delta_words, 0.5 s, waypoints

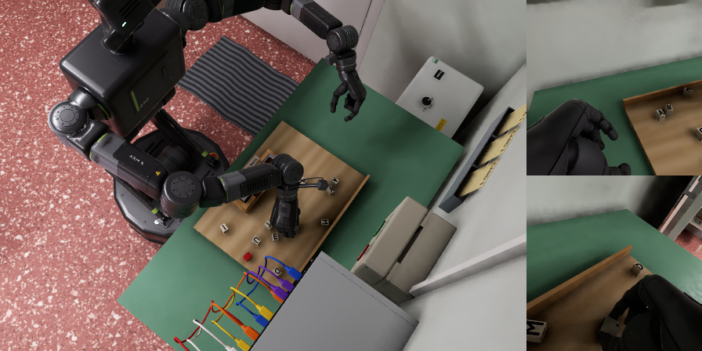R 138 1410 379, 25 97 -7, -27 0 -96, 8, tips 15 30 124, 15 63 125, 7 44 73, -10 40 65, -21 39 58. L 279 1307 716, -32 84 -43, -81 0 59, 20, tips 15 -22 125, 15 -71 125, 6 -44 74, -10 -40 66, -21 -39 59. Base. Camera 2246, 3 93 36, 100 -3 0

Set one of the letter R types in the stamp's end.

R right 1 up 7 ccw 4 close 8t501512497i502490497m500500494r500500494l501501496 L right 0 close 1t500500499i499501500m500500500r500500500l500500500 B500500500
